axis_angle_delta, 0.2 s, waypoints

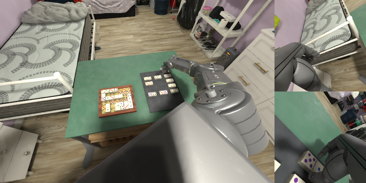R 504 -610 755, -9 -17 -98, 89 -45 0, 21, tips 13 16 104, 13 62 105, 5 36 63, -8 34 55, -18 33 50. L 433 364 1135, 0 0 -100, -100 0 0, 81, tips 13 10 103, 18 -89 104, 3 -90 105, -11 -90 102, -24 -88 86. Base. Head -35 57. Camera 110 -40 1417, 45 -31 -84, -57 -82 0

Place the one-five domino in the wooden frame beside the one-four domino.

right position: 0.0 0.0 -1.0; rotation: 0.21 0.73 -0.65 0.5; gripper: 1.4; thumb: 0.0 0.4 0.0; index: 0.0 -0.4 0.0; middle: 0.0 0.0 -0.1; ring: 0.0 0.0 0.1; little: 0.0 0.0 0.0
left position: 0.0 0.0 0.0; rotation: -0.97 0.23 0.01 0.1
base: 0.0 0.0 0.0
